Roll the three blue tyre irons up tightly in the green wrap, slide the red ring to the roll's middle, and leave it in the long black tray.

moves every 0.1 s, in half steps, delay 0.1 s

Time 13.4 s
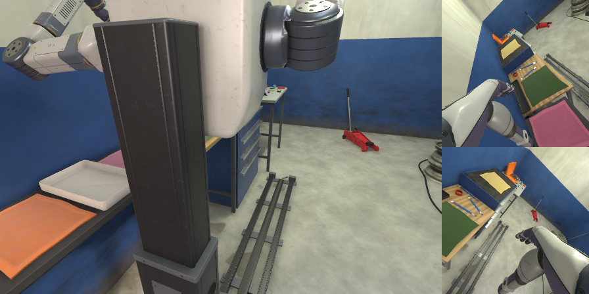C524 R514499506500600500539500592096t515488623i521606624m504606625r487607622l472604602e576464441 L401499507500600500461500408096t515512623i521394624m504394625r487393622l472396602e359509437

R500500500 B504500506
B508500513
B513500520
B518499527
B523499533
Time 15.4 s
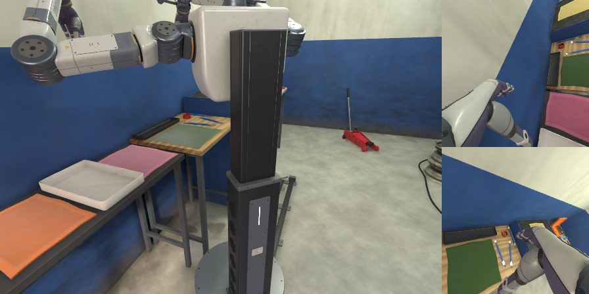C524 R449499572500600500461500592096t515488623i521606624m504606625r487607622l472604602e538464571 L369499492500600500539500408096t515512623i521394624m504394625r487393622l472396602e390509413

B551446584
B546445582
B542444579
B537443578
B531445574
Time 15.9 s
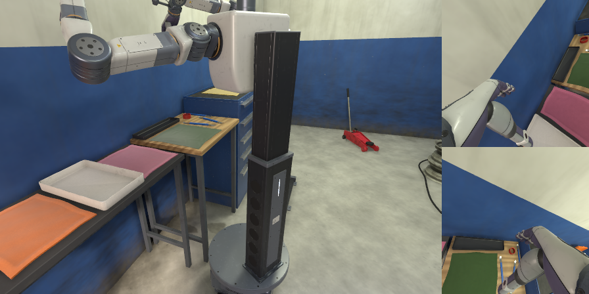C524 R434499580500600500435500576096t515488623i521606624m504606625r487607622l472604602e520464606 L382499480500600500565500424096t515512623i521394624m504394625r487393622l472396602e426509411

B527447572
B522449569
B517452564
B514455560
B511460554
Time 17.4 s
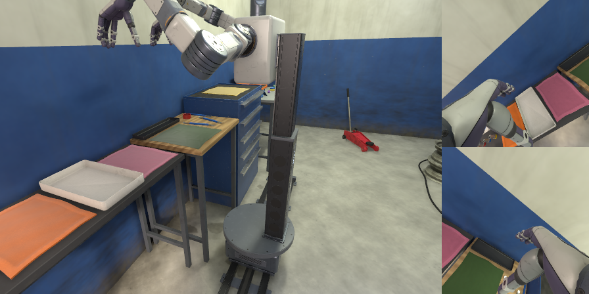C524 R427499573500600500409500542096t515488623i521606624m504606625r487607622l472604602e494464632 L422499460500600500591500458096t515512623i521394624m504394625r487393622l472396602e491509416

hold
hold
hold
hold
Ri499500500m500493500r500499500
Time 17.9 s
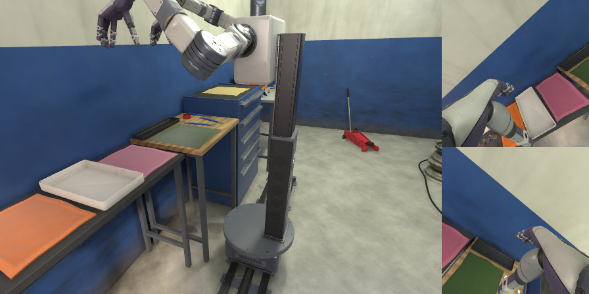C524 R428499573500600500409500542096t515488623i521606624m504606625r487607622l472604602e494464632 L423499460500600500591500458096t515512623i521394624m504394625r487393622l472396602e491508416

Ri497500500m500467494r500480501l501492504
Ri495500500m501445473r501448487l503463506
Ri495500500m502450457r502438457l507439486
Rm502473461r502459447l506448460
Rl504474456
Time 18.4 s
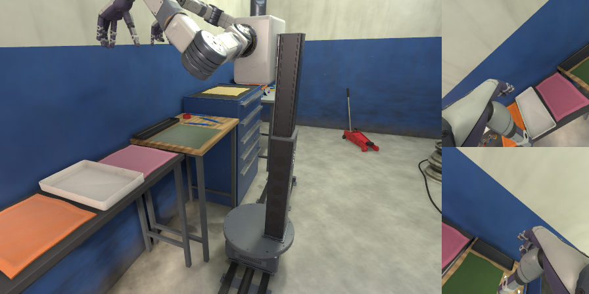C524 R428499573500600500409500542072t515488623i515605624m506544581r489540575l479539578e494464632 L423499460500600500591500458096t515512623i521394624m504394625r487393622l472396602e491508416

Rm500498493r501499488l500497475
Rm500500495r501500498l501500492
Rr500500498l501500498
Rr500501496l500500496
Rr500500498l500500498
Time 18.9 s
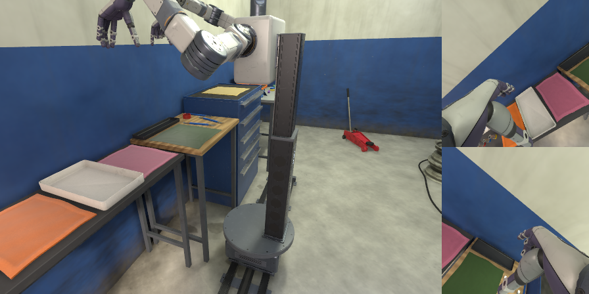C524 R428499573500600500409500542072t515488623i515605624m506544575r490540567l479539562e494464632 L423499460500600500591500458096t515512623i521394624m504394625r487393622l472396602e491508416

Rr500500499l500500498
R502504496496500498500l500500499
R502508490490500498500
R504514482482502496500
R506522472474504494500e498516510
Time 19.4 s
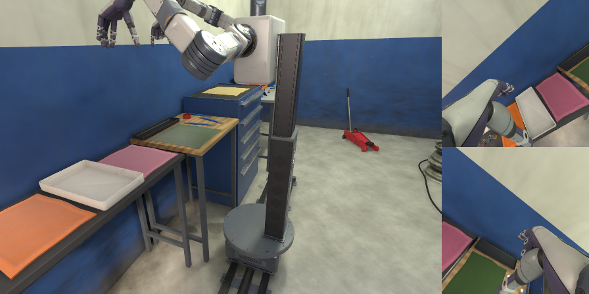C524 R428500570502600493409504542072t515488623i515605624m506544575r490540566l479539560e494466633 L423499460500600500591500458096t515512623i521394624m504394625r487393622l472396602e491508416

R509526462466506493500e497520512
R513528453457508489500e495530515
R519526445449510482500e492540516
R524524440441512479500e494546522
R526516435435518474500e495554524
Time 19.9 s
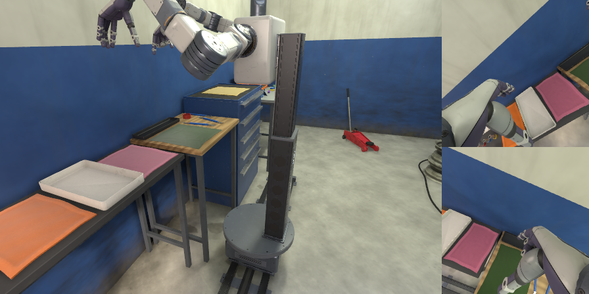C524 R433507554512585448417537541072t515488623i515605624m506544575r490540566l479539560e492475637 L423499460500600500591500458096t515512623i521394624m504394625r487393622l472396602e491509416

R529508434429522467500e497558525
R532496431424526460500e498562523
R532484436419530451500e502568528
R531468444415534442500e506576529
R527456457411536431500e509586528
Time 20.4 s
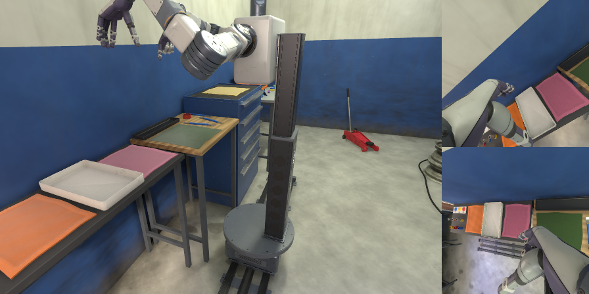C524 R441502537516531406448583518072t515488623i515605624m506544575r490540566l479539560e492491643 L423499460500600500591500458096t515512623i521394624m504394625r487393622l472396602e491508416

R516444475409538420500e515588529
R505438494408536408500e520590527
R493436514408534399500
R480438537407530392500
R469452561407526383500
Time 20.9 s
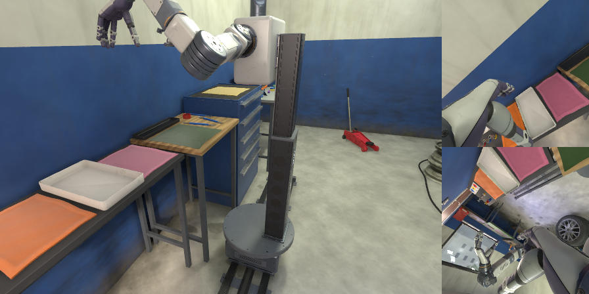C524 R439482539467451420529576442072t515488623i515605624m506544575r490540566l479539560e497514649 L422499460500600500591500458096t515512623i521394624m504394625r487393622l472396602e491509416

R458468580406520376500
R450486596401514372500
R447510608399508371500
R446538616396504369500
R452564617394500373500
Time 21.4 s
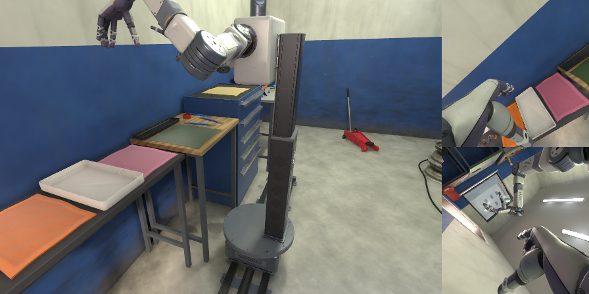C524 R425483564412472461547466419072t515488623i515605624m506544575r490540566l479539560e510536654 L423499460500600500591500458096t515512623i521394624m504394625r487393622l472396602e491509416

R459588616391496376500
R470608610388496381500
R485624601384498384500e584576491
R501640591385502386500e587564494
R517654585389508388500
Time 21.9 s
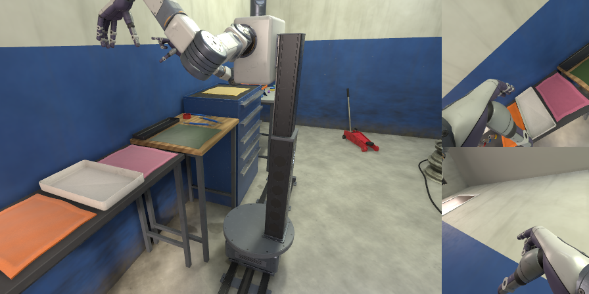C524 R419518593421536451455411508072t515488623i515605624m506544575r490540566l479539560e530555654 L422499460500600500591500458096t515512623i521394624m504394625r487393622l472396602e491508416

R535664576402514394500
R548656567423522404500
R560640557452524418500
R566622553481522432500
R568602552504520440500
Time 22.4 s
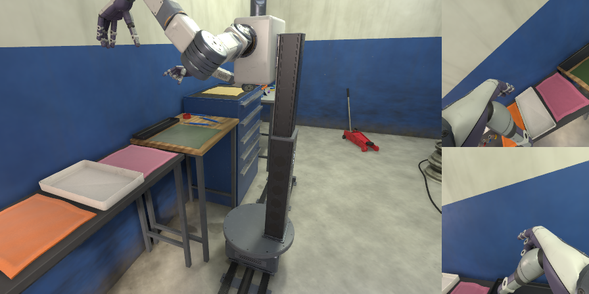C524 R433553608444557440418474551072t515488623i515605624m506544575r490540566l479539560e551563654 L423499460500600500591500458096t515512623i521394624m504394625r487393622l472396602e491509416

R571586556520516448500e539486521
R570570557532510455500e534488518
R569558559537506460500e529484518
R567544560539504463500e522482519
R565534559540500466500e517482519
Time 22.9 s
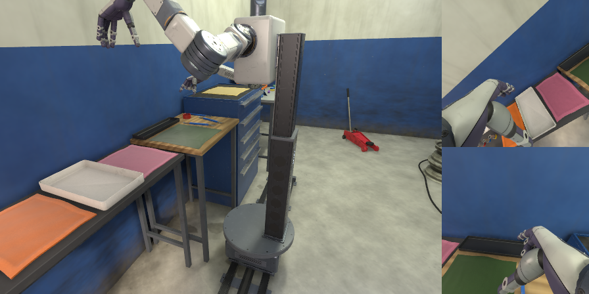C524 R452572623468587463418494557072t515488623i515605624m506544575r490540566l479539560e561559659 L423499460500600500591500458096t515512623i521394624m504394625r487393622l472396602e491508416

R560526555539498470500e517484517
R558516551536498471500e513484515
R549510545530500474500e509484513
R543506540525500479500e507486512
R537504533522500482500e506490510
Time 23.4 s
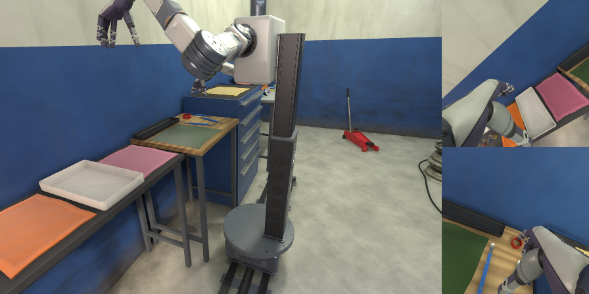C524 R469578638492599492417498555072t515488623i515605624m506544575r490540566l479539560e565555663 L423499460500600500591500458096t515512623i521394624m504394625r487393622l472396602e491508416

R532502526518500484500e506492507
R524500520512500488500e505494504
R516500514508498493500
hold
R502500501501500498500
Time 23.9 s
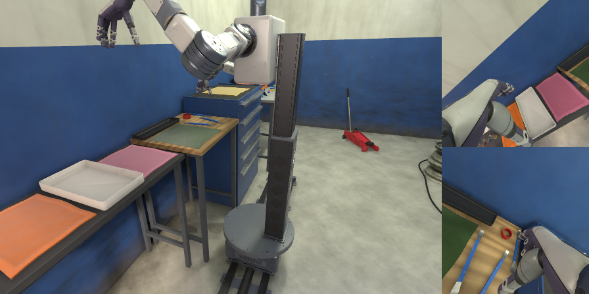C524 R473578642499600500416500555072t515488623i515605624m506544575r490540566l479539560e566554665 L423499460500600500591500458096t515512623i521394624m504394625r487393622l472396602e491508416

hold
hold
hold
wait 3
Lr500504501
Li501500500m501500500r500524499l501512505
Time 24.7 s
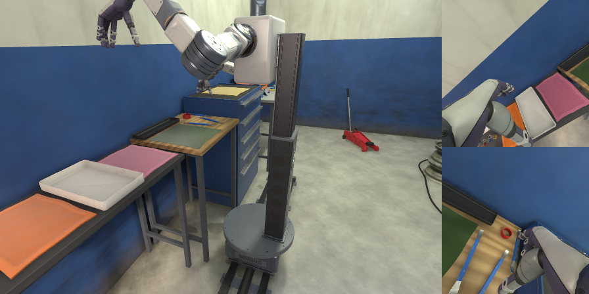C524 R473578642500600500416500555072t515488623i515605624m506544575r490540566l479539560e566554665 L423499460500600500591500458096t515512623i521394624m504394625r487394622l472396602e491508416

Li502500500m502500500r501557481l505543504
Li502500500r502559455l507562480
Lr502537451l505549456
Ll503521459
hold
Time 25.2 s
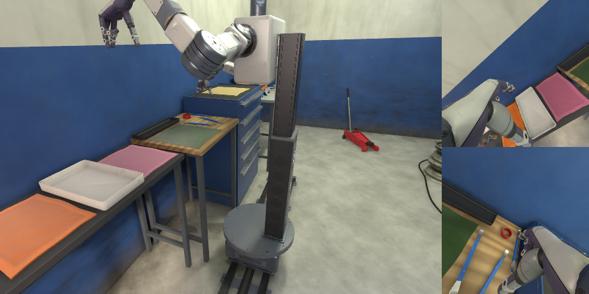C524 R473578642500600500416500555072t515488623i515605624m506544575r490540566l479539560e566554665 L423499460500600500591500458096t515512623i523394624m506394625r489461571l479462566e491508416

Lr501500498l500499492
Lr501500498
Ll500499497
Lr500499496
hold
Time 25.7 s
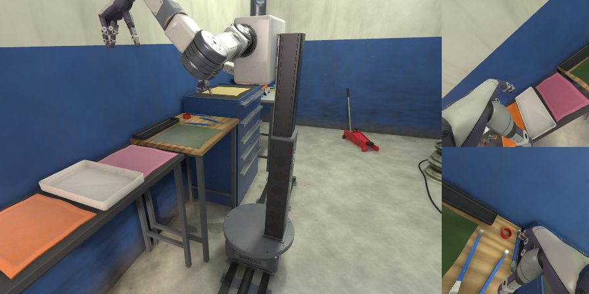C524 R473578642500600500416500555072t515488623i515605624m506544575r490540566l479539560e566554665 L423499460500600500591500458096t515512623i523394624m506394625r490461568l479461560e491508416

L500502500
L497506501500502500500
L496512500501504498500
L495516502501504498500
L492520503501506498500e496510503
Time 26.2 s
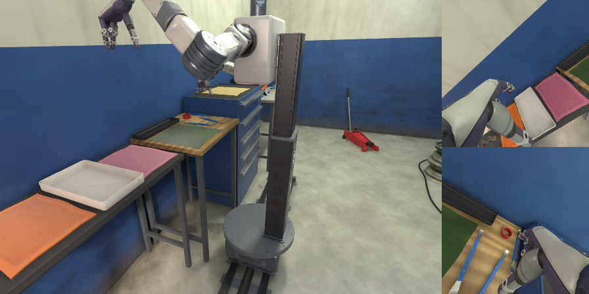C524 R473578642500600500416500555072t515488623i515605624m506544575r490540566l479539560e566554665 L422501460501600500590499456096t515512623i523394624m506394625r490460566l479461560e492509416

L491524505499508497500e494514504
L490530506500508496500e496514503
L489534508502510496500e502514501
L487538509502512496500e496518505
L486544511502514496500e498520504
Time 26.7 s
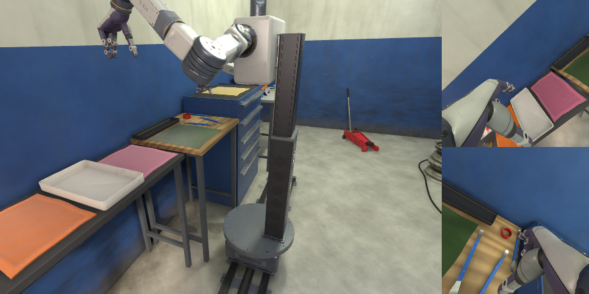C524 R473578642500600500416500555072t515488623i515605624m506544575r490540566l479539560e566554665 L419509462504600501586497449096t515512623i523394624m506394625r490460566l479461560e491513417

L486550516503516495500e495522506
R500500500 L487554518503516495500e495524506
L484554524504518497500e495524506
L485560528504520495500e491526509
L487562532504520495500e490528511
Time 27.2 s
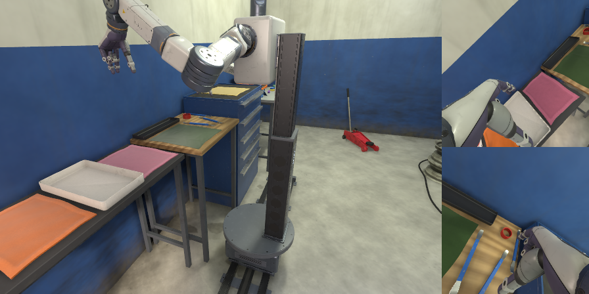C524 R473578642500600500416500555072t515488623i515605624m506544575r490540566l479539560e566554665 L416523468509600502576495436096t515512623i523394624m506394625r490460566l479461560e489519418

L487566536506522496500e490530513
L489568543505524498500e487530514
L489568548505526498500e484530515
L491568553505526498500e481530517
L492568558507526499500e480530519
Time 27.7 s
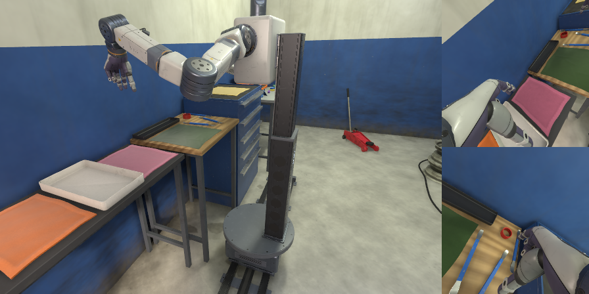C524 R473578642500600500416500555072t515488623i515605624m506544575r490540566l479539560e566554665 L413543481513599504558496419096t515512623i523394624m506394625r490460566l479461560e485526422

L497568563507528499500e479530521
L500568566506528501500e478528523
L502566572505530503500e476526524
L505564573505530503500e473524525
L509562575505530503500e472522527
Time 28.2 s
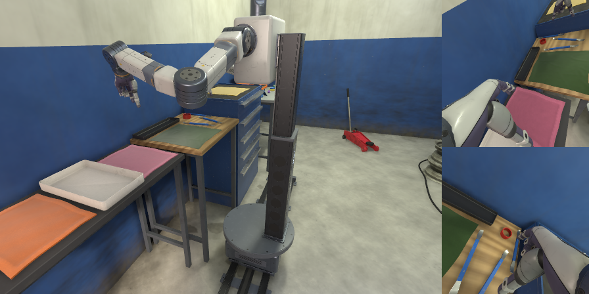C524 R474578642500600500416500555072t515488623i515605624m506544575r490540566l479539560e566554665 L413560499513599506535501406096t515512623i523394624m506394625r490460566l479461560e478532428

L510558573505530503500e472518527
L512554572505530503500e472514527
L516552569505530504500e472512527
L520552569504530506500e470508526
L520548565502528505500e471506524
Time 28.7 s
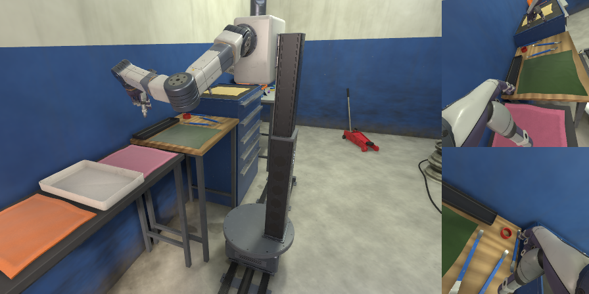C524 R474578642500600500416500555072t515488623i515605624m506544575r490540566l479539560e566554665 L416573516512599505510504401096t515512623i523394624m506394625r490460566l479461560e470536435

L520544560502528505500e470504526
L520542556502526505500e473500525
L521540550501524507500e474496523
L523536544501524507500e474496523
L520534538499524506500e476496522
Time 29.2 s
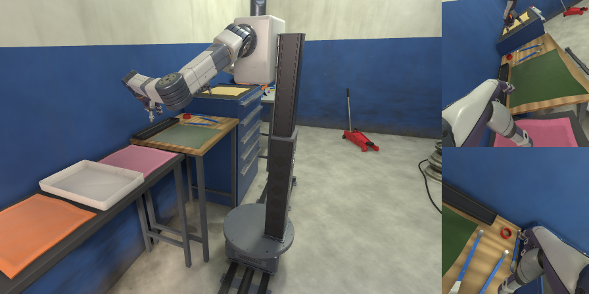C524 R473578642500600500416500555072t515488623i515605624m506544575r490540566l479539560e566554665 L422584530507600503486505401096t515512623i523394624m506394625r490460566l479461560e463536442

L518530533499522506500e477494520
L517530530499520506500e478492518
L516526523500518504500e482494516
L513522519498516504500e484494515
L513520515497514505500e485492513
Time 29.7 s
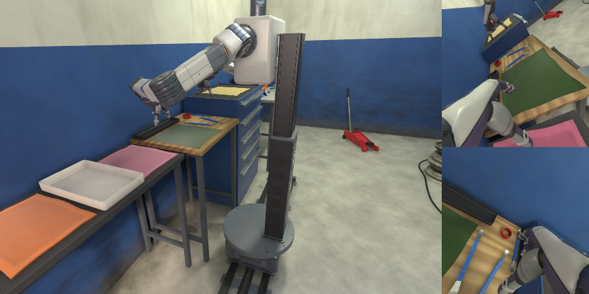C524 R473578642500600500416500555072t515488623i515605624m506544575r490540566l479539560e566554665 L426591537503600501468502405096t515512623i523394624m506394625r490460566l479461560e457534447

L511518514498512504500e489494510
L508514511498510504500e491496509
L506510507499506502500e493496506
L503508504499504502500e495494502
L502504501
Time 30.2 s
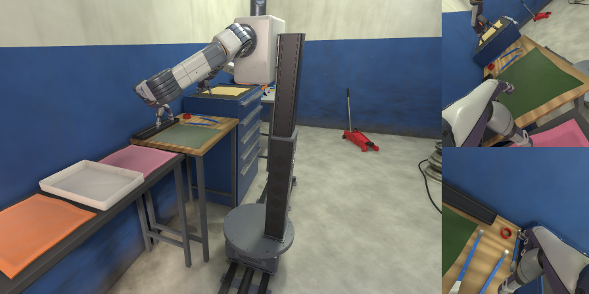C524 R474578642500600500416500555072t515488623i515605624m506544575r490540566l479539560e566554665 L428595539500600500461500408096t515512623i523394624m506394625r490460566l479461560e455533449

L502502501500502500500
hold
L500500500
hold
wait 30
R494522490500520500500t500510501i500484501
